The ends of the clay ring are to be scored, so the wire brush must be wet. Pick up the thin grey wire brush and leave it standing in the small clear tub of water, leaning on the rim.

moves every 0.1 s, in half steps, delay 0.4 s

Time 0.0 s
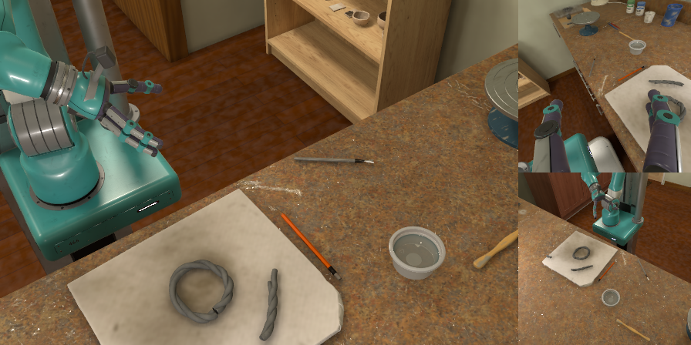C547 R453645419583555510508506401106t500437622i510562623m490562623e385604475

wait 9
R501500501t500501500i500499500m500499500
R510506504497498503500t500509500i500491500m500491500
R522514509493496505500t500512500i500488500m500488500
R535522512491494508500t500511500i500489500m500489500
R544526517489494509500t500509499i500490499m500490499
R551528518489494509500t500507499i500490497m500490497
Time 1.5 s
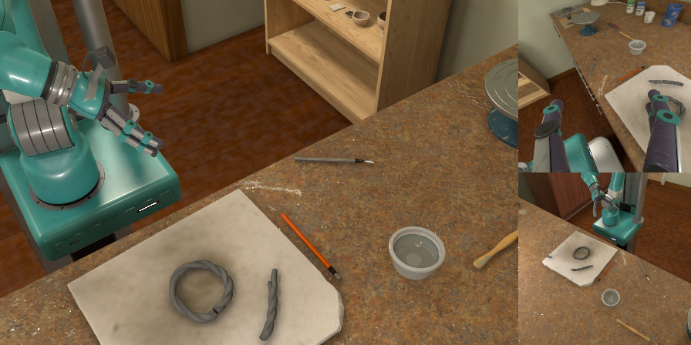C547 R453645419583555510508506401106t500437622i510562623m490562623e385604475

R554530521488492508500t500506499i500489494m500489494
R555530522488492508500t500506498i500487488m500487488
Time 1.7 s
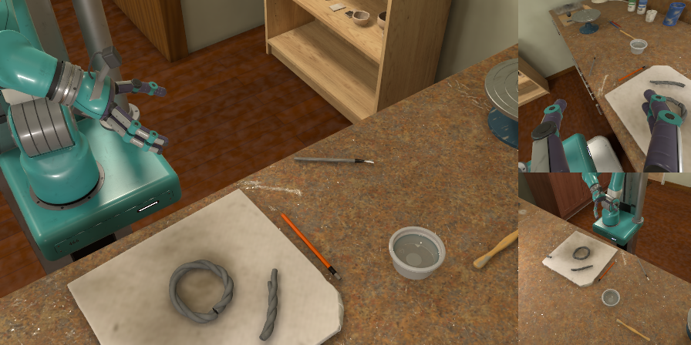C547 R455646419582556510510504401096t500444623i510555624m490555624e383604474

R555530522489492509500t500507496i500488488m500488488
R556530521491494508500t500507493i500489491m500489491
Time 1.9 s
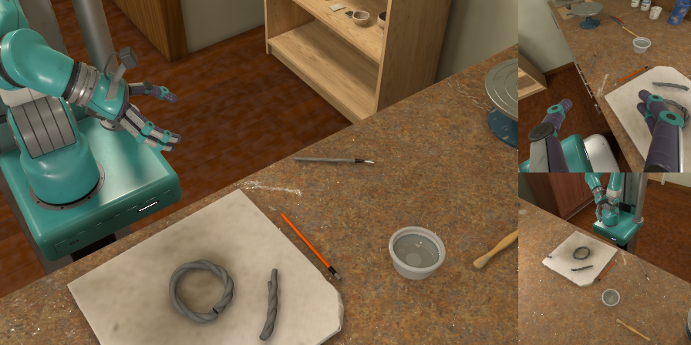C547 R459649421580560510512501401085t500450623i510549624m490549624e380604471

R558530522491494508500t500508491i500490496m500490496
R558530522491492508500t500511490i500490499m500490499
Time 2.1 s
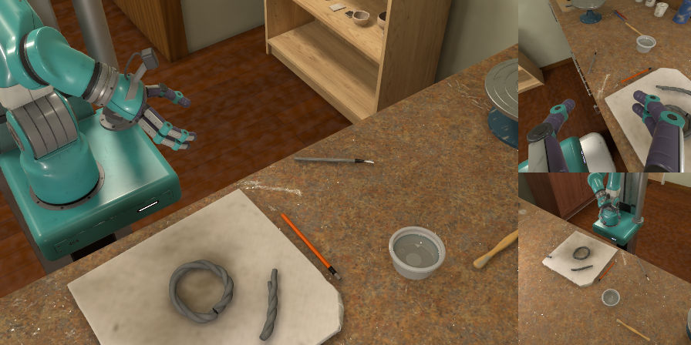C547 R465652423577562510515497401073t500454622i510541621m490541621e379603466

R555530522491492508500t500509492i500489499m500489499
R556532521491492508500t500507496i500495500m500495500
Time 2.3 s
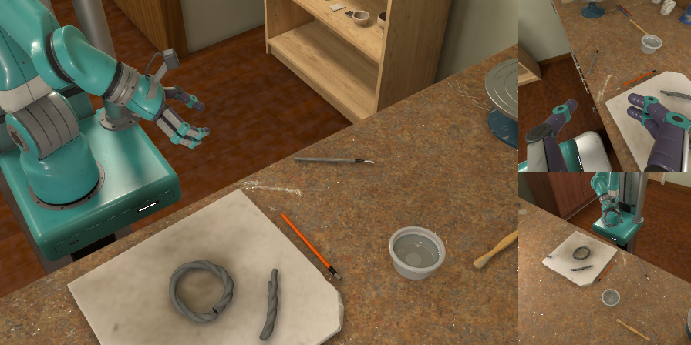C547 R470656426575565509518494402061t500458621i510533613m490533613e379602461

R556532521491492508500t500505499i500495500m500495500
R556532521491492508500t500505500
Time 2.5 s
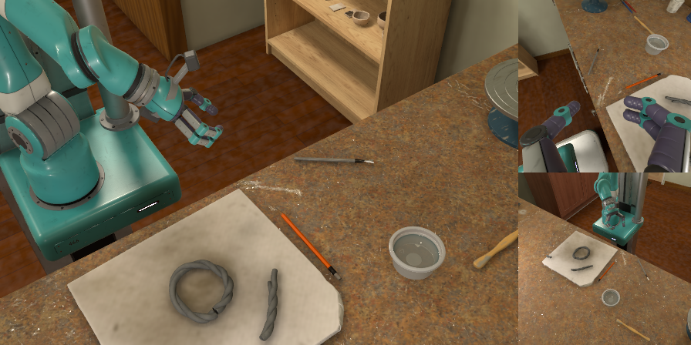C547 R476659428573568509520491402050t500463616i510527610m490527610e382601456

R555532522491492508500t500510500
R554532521492490506500t500508498i500498498m500498498
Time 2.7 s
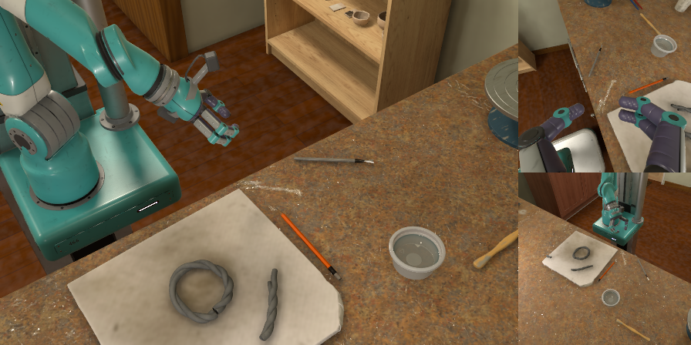C547 R482662430570571509524488404038t500470610i510521609m490521609e386600452

R554534521493490507500t500504500i500500499m500500499
R554536521492490509500t500502499i500497499m500497499
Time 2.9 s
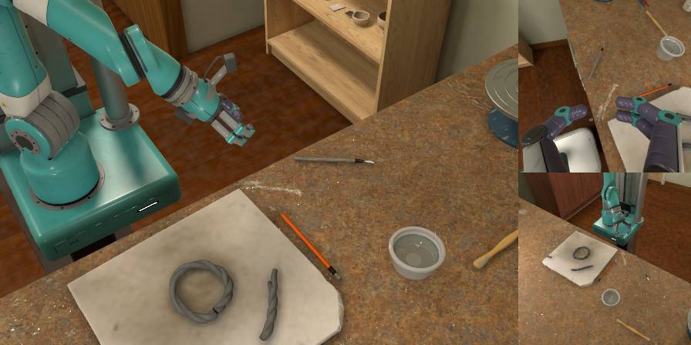C547 R488666433568573508527486405032t500472608i510519609m490519609e392599449

R554536521491490508500t500507497i500493498m500493498
R552536520491490508500t500501499i500499500m500499500
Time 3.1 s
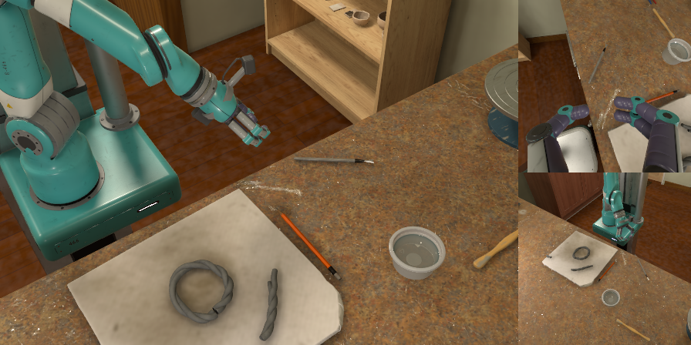C547 R493669435565575507530483406027t500476609i510517609m490517609e399599447

R549538520492490509500t500500501i500502501m500502501
R545538519491490510500
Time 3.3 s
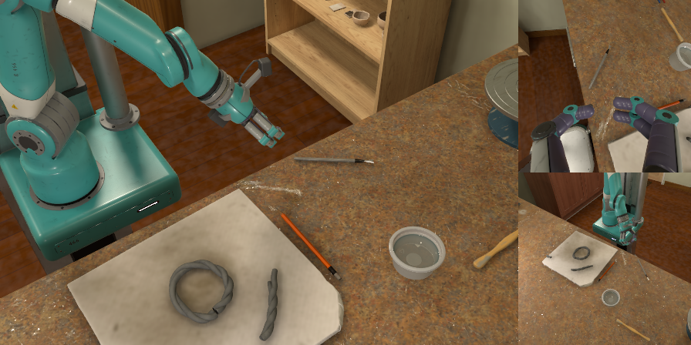C547 R499673437563577508534482408021t500481608i510516608m490516608e406600446

R541536515492490509500i500503501m500503501
R532530512493490507500
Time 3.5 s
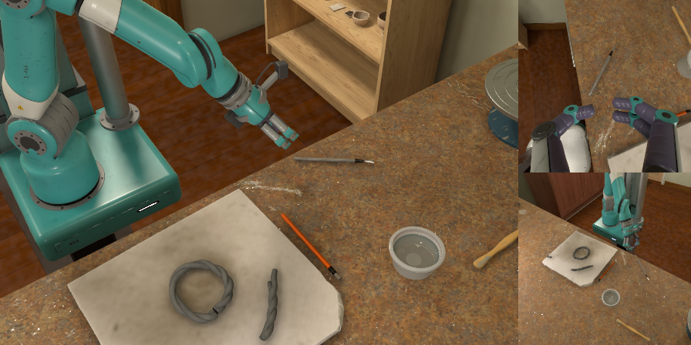C547 R504677439560580507538480410018t500482607i510514608m490514608e413602445

R525524508495492506500
R517518507496494504500
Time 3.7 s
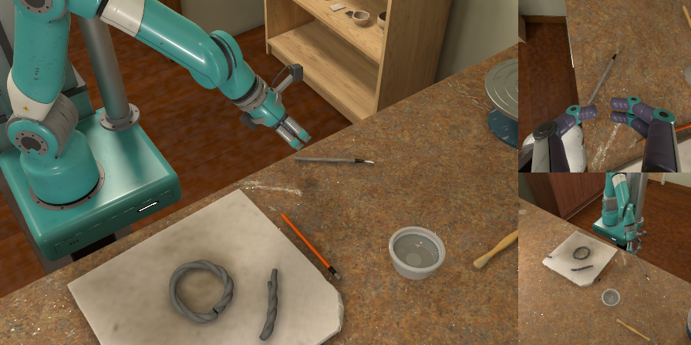C547 R510681441557582507542478412016t500483607i510514608m490514608e419604445

R512514505497496503500
R506508502
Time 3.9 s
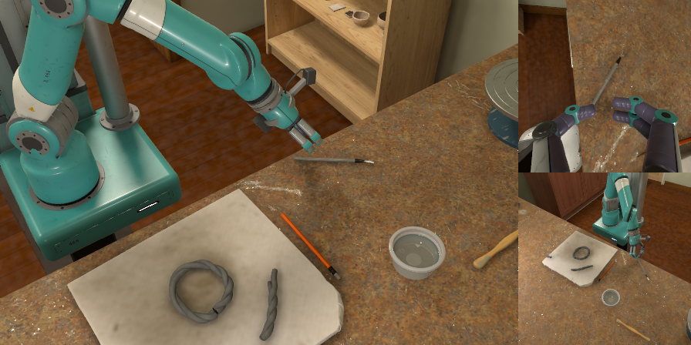C547 R514685443553584506546477414019t500482608i510516609m490516609e425606446

hold
hold
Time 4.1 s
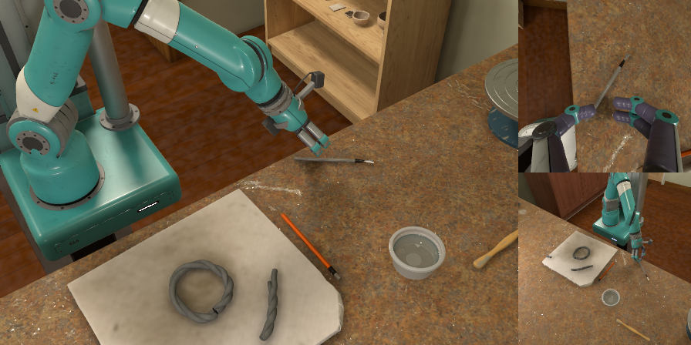C547 R517687444551586506549477416020t500482608i510516609m490516609e429608446

hold
hold
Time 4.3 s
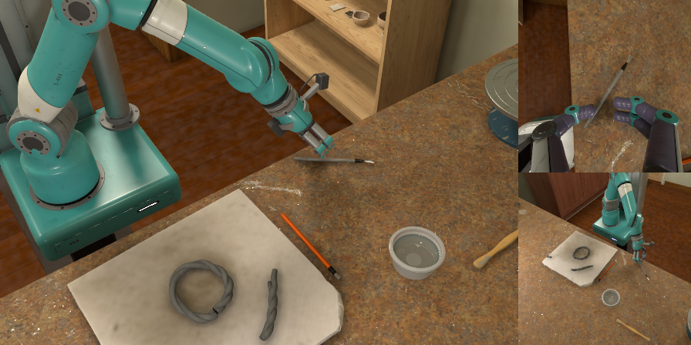C547 R518689445550586506551476417020t500482608i510516609m490516609e431610446

R500514500
R499528501497500500500
R499534501
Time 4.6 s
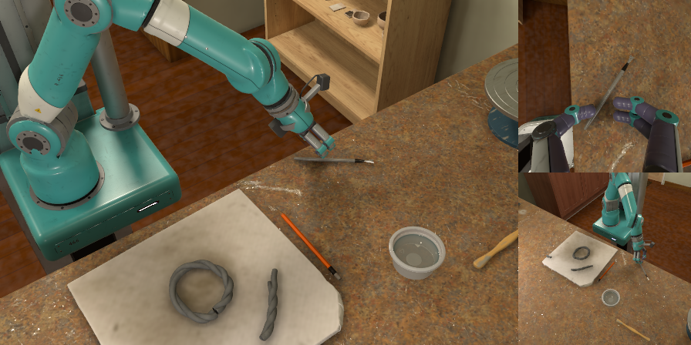C547 R518689445550587506551476417020t500482608i510516609m490516609e432610446

R499528501
R500522500
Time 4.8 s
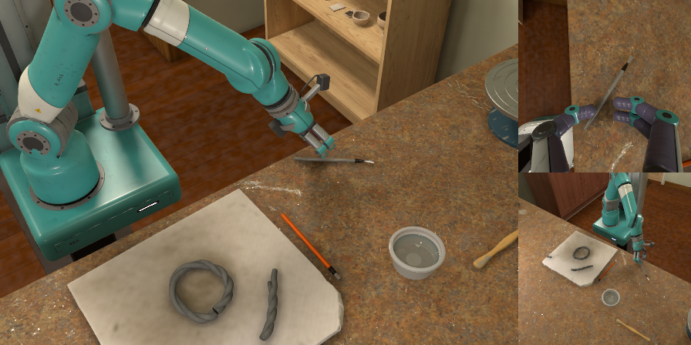C547 R518689445550586506551476417020t500482608i510516609m490516609e432610446

R500516500
R500510500
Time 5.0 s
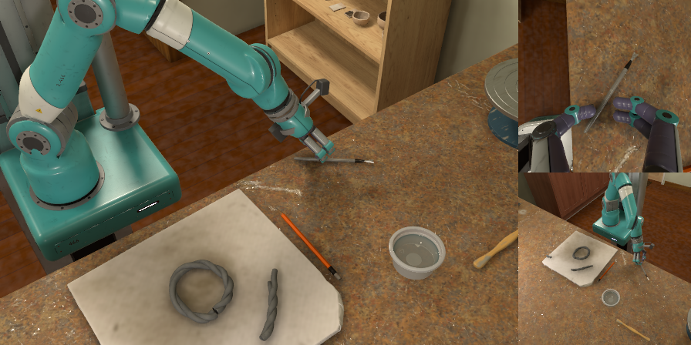C547 R518693445550587505551476417020t500482608i510516609m490516609e433610446

hold
hold
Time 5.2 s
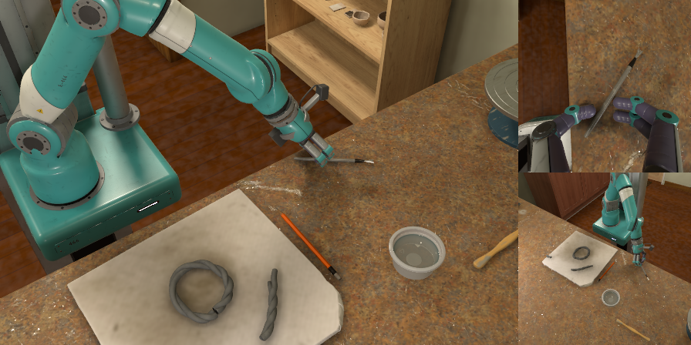C547 R518696445550587505551475417020t500482608i510516609m490516609e434611446

hold
hold
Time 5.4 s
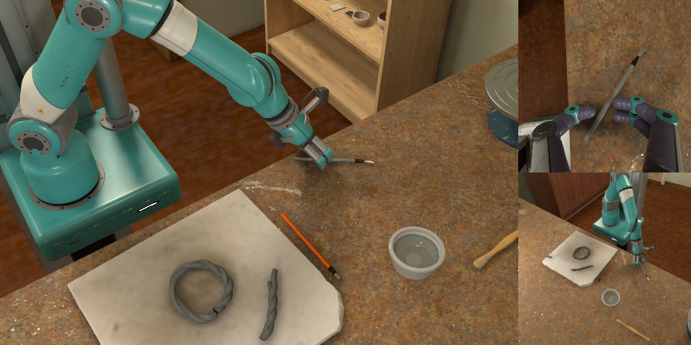C547 R518697445550587505551475417020t500483608i510516609m490516609e435612446

Rt500505501i500495500m500495500
hold
R501504499t500505501
Rt500504500i500495500m500495500
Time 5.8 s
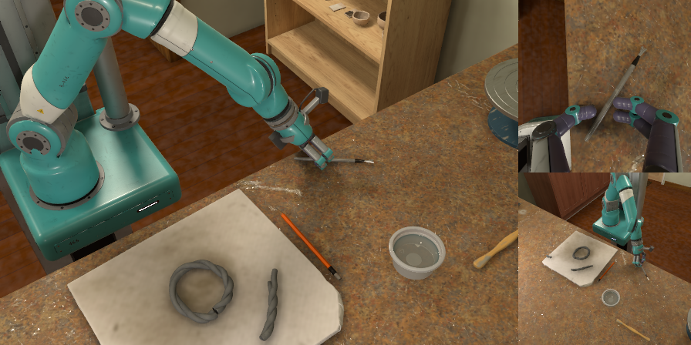C547 R518697445550587505551476417019t500483607i510516609m490516609e435612446

Ri500495500m500495500
Rt500503500i500495500m500495500
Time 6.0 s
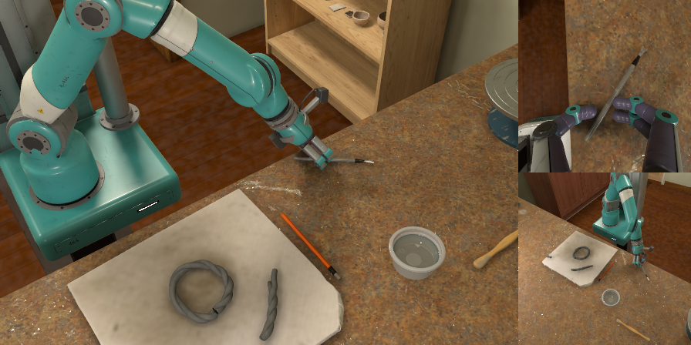C547 R518697445550587505551476417016t500484608i510515609m490515609e435612446

R501504499t500504500i500495500m500495500
Rt500504500i500495500m500495500
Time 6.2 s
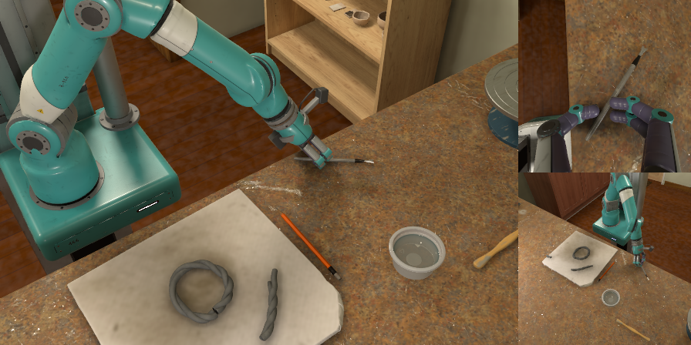C547 R518697445550587505551476417011t500487608i510512609m490512609e435612446

Rt500504500i500495500m500495500
Rt500500499i500500499m500499500
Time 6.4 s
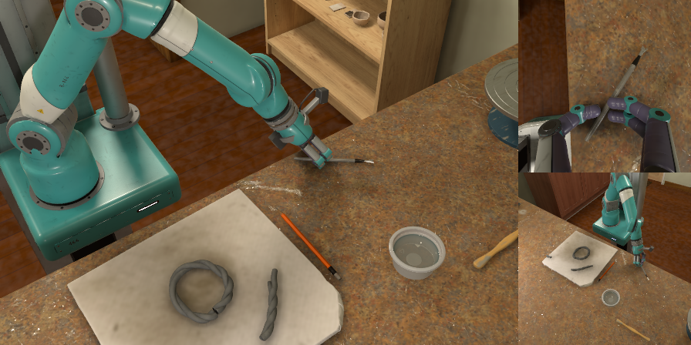C547 R518697445550587505551476417007t500488608i510509609m490509609e435612446

Rt500502497i500499498m500498498
Rt500505495i500498497m500496497
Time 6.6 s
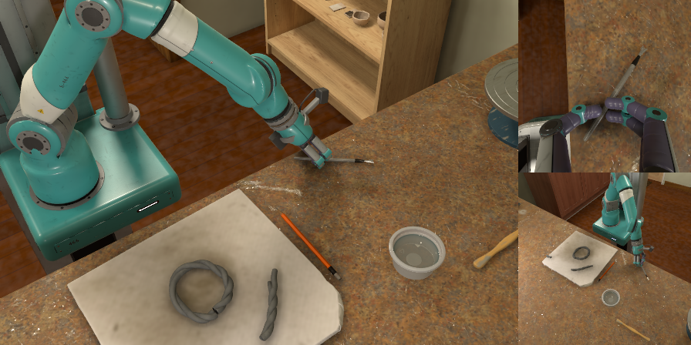C547 R518697445550587505551476417003t500490608i510507609m490507609e435612446

hold
Rt500506497i500497499m500494498
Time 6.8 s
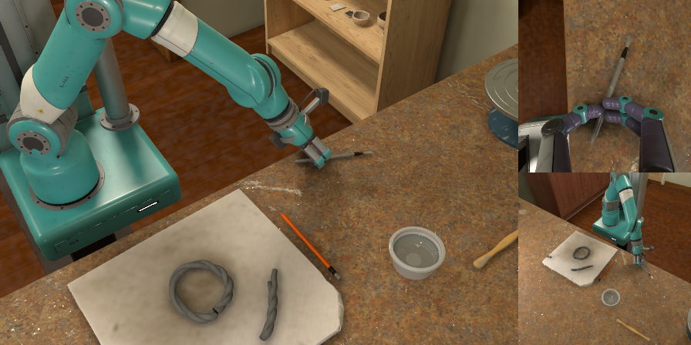C547 R518697445550587505551475417000t500491609i510504609m490507609e435612446

hold
hold
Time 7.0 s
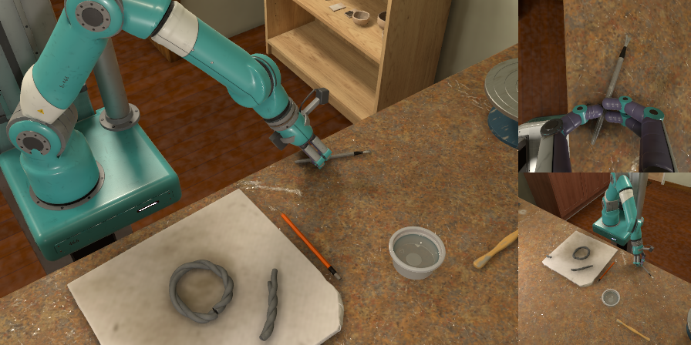C547 R518697445550587505551475417000t500491608i510504608m490507608e435612446

hold
Ri500499500
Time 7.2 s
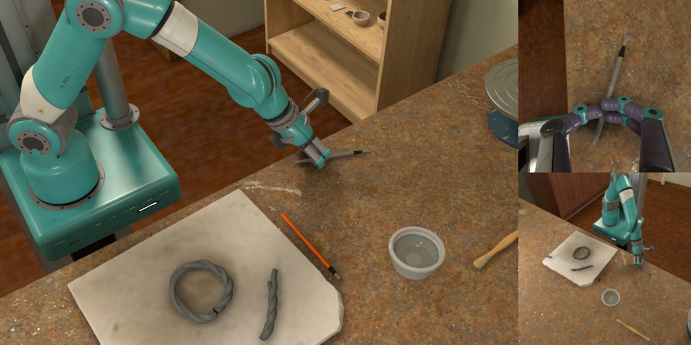C547 R518697445550587505551475417000t500492607i510502606m490507608e435612446

hold
hold
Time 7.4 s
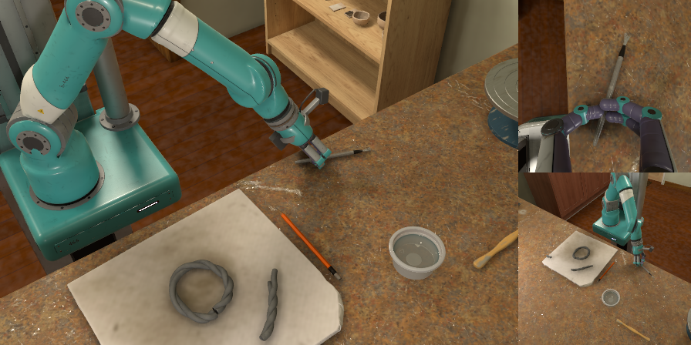C547 R518697445550587505551475417000t500492607i510501607m490507608e435612446

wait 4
R500498500t500508495i500497498m500490495
R500492500t500510493i500495497m500488494
R500484500t500509495i500496498m500489495
R500480500t500504498i500499500m500493497
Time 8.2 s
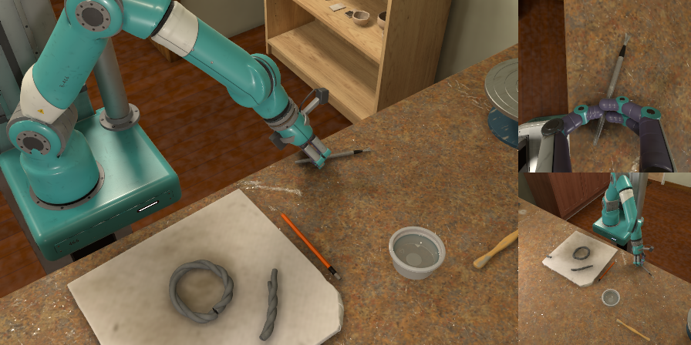C547 R518697445550587505551475417000t500492607i510501607m490507609e435612446

R500474500t500503499i500500501m500494498
R500468500m500494497
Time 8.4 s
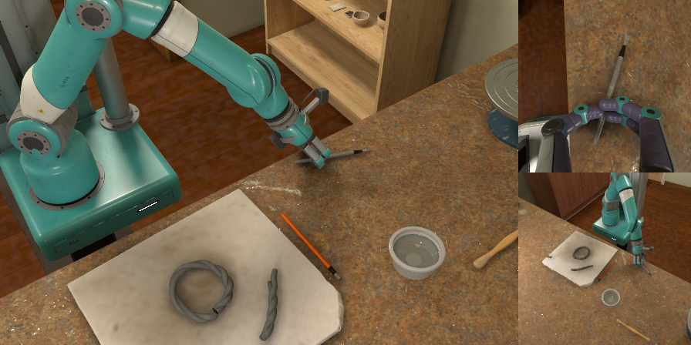C547 R518697445550587505551475417000t500492608i510501607m490507609e435612446

R500462500
R500462500i500500499
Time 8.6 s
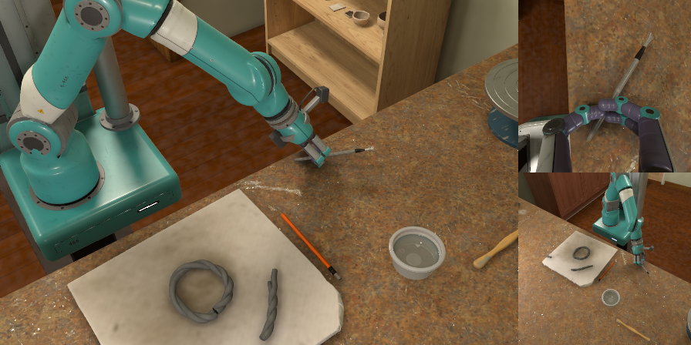C547 R518696445550587505551476417000t500493607i510500606m490506609e435611446

R500476500
hold
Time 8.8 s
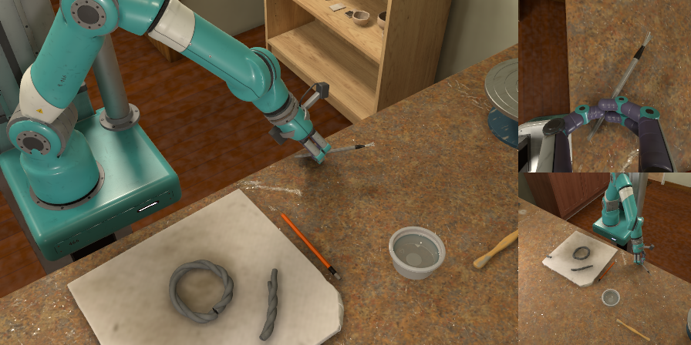C547 R518693445550587505551475417000t500493608i510500607m490506609e433611446

hold
hold
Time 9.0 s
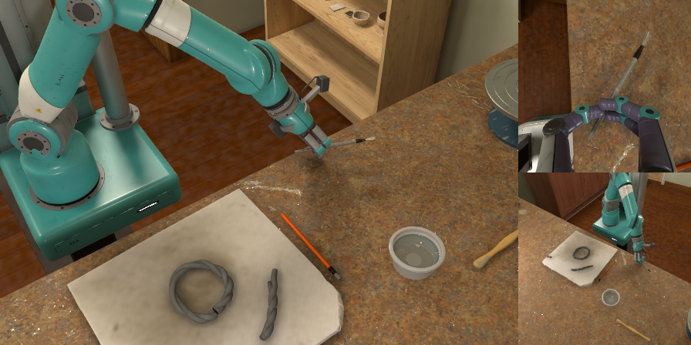C547 R518689445550587505551475417000t500493608i510500608m490505609e432610446

R504490490493494496500
R506478478484488491500
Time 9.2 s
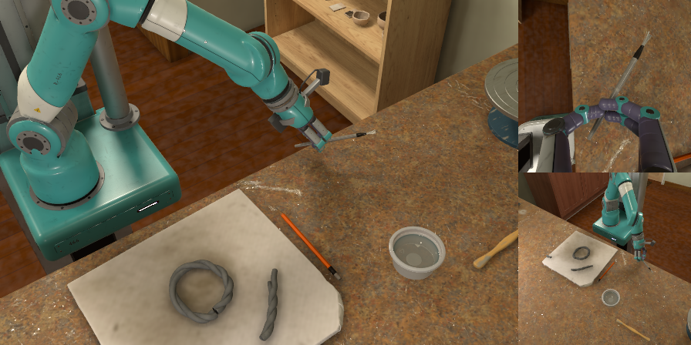C547 R518686445550587505551475417000t500493608i510501607m490505609e431609446

R511466464475482486500
R514460451469478486500
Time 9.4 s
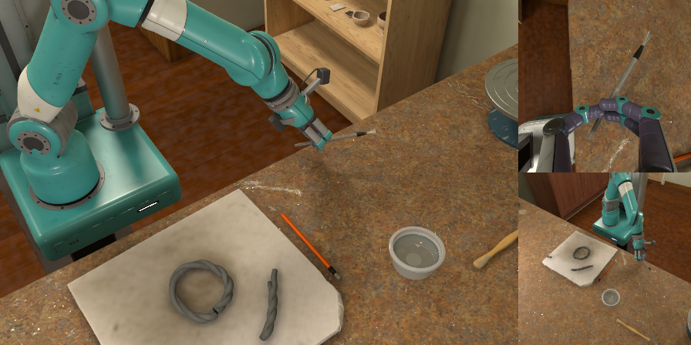C547 R518686445550587505551475417000t500493608i510501607m490505609e431609446

R520456438464474487500
R524456428460472491500
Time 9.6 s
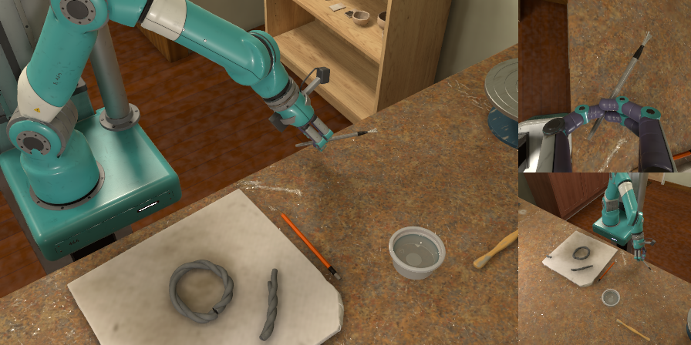C547 R519685444551586503552472420000t500493608i510501607m490505609e430609446

R525458421457470494500
R528462415456470498500i500499500m500493496
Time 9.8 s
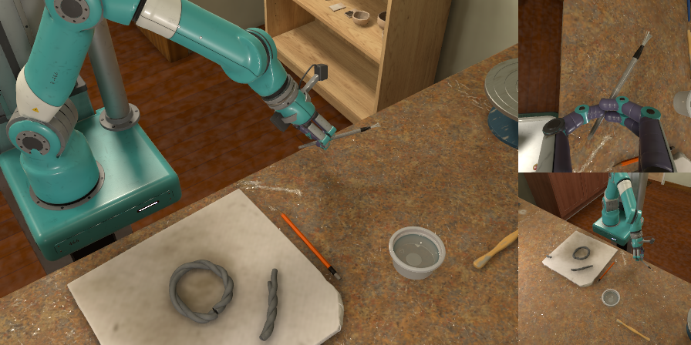C547 R520681440556583499556462427000t500493608i510501607m490505609e429608446

R529466410456470501500
R530472409458472505500t500505497i500498499m500492495
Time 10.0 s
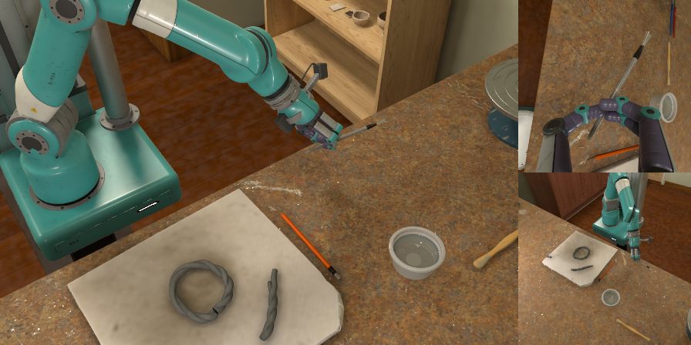C547 R522677433560580494561450438000t500493608i510501607m490505609e428608445

R531478408458472508500t500507496i500497498m500492494
R531482408458470508500t500508495i500496498m500491494
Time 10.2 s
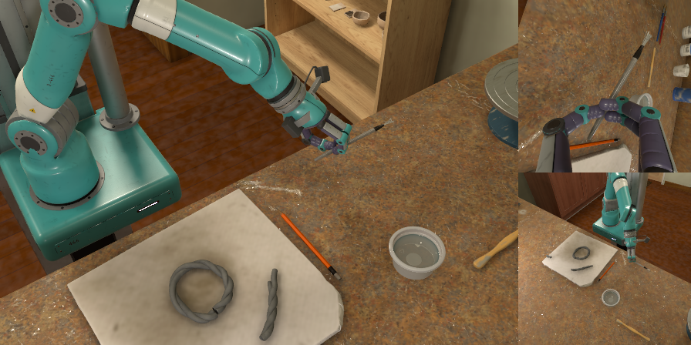C547 R525672425562578489566441454000t500493608i510501607m490505609e428608443

R530486409458470511500t500509494i500496497m500490493
R529490410458472511500i500495496m500489492
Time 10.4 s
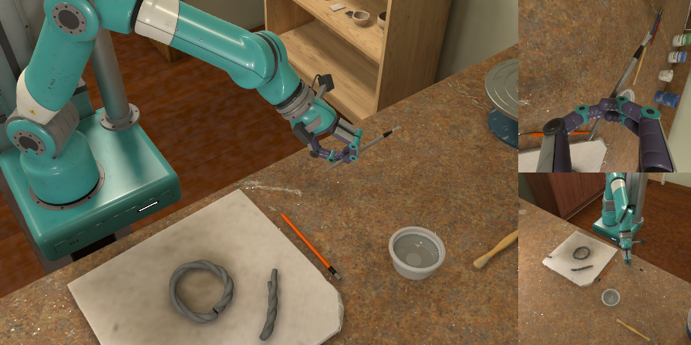C547 R528669415562576483571436471000t500493608i510501607m490505609e430609440

R528496415458472514500
R526500419458472514500t500510494i500494497m500488492
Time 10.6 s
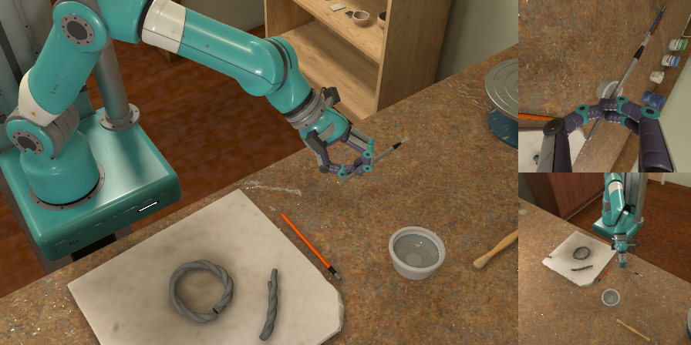C547 R532667405562576479575435488000t500493608i510500607m490505609e434612437

R525504426457472515500
R523506432457474515500
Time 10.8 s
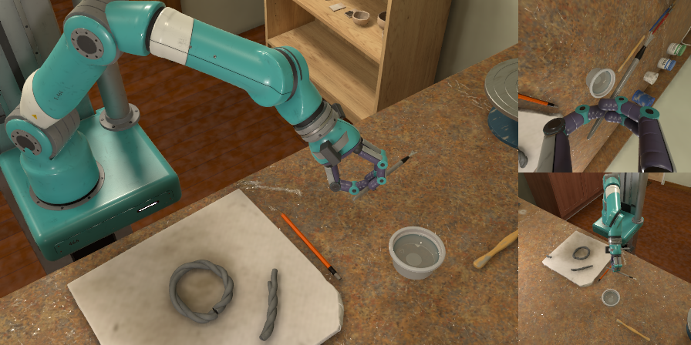C547 R535665396561575474578438505000t500493608i510500607m490505609e438615434

R519508445460478515500
R516508458464482513500
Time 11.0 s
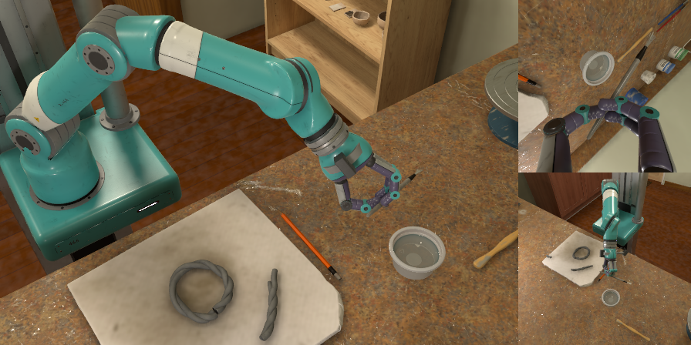C547 R538665387560574470580444522000t500494608i510500607m490505609e442620430

R511508470468486512500
R509508478474490509500t500506496i500498498m500490494
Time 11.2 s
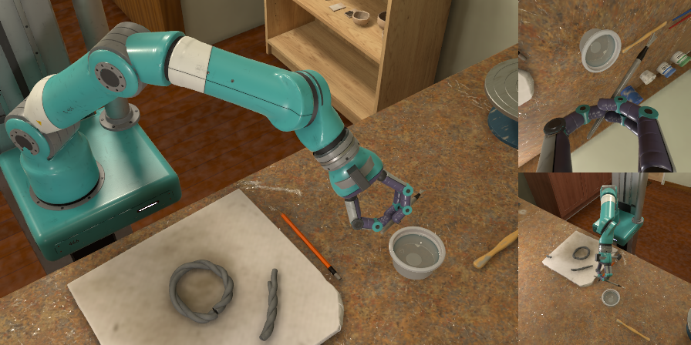C547 R540666380560572465579453538000t500494608i510499607m490505609e445625427

R506506487481494507500t500503498i500501499m500492495
R504504493486496504500
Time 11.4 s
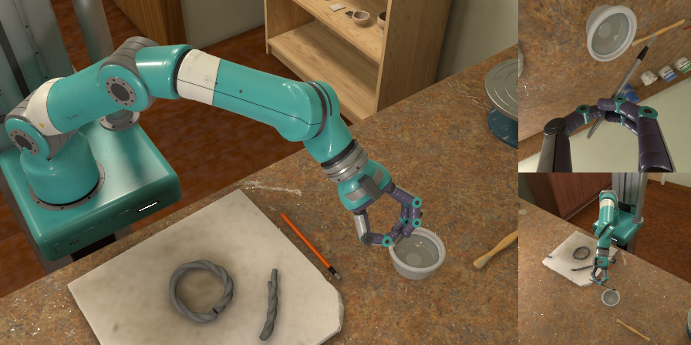C547 R542666374559570460578463550000t500494608i510499607m490505609e448630424

R501502496
hold
